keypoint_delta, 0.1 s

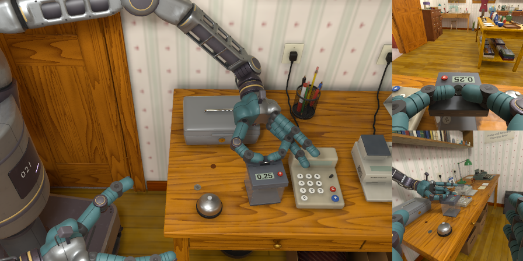R -123 881 506, 87 7 48, 48 9 -87, 202, tips 0 -119 232, 37 116 235, 0 116 235, -37 116 235. L 222 996 788, 12 26 -96, -99 0 -12, 11, tips 0 22 208, 37 -141 225, 0 -17 211, -37 -131 229. Camera 1134, 0 74 68, 100 -1 0

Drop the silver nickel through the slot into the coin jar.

R500500500499499499499500500t500500500i500500500m500500500r500500500 L499505500511498500489498498t500497498i500500500m500505497r500500500
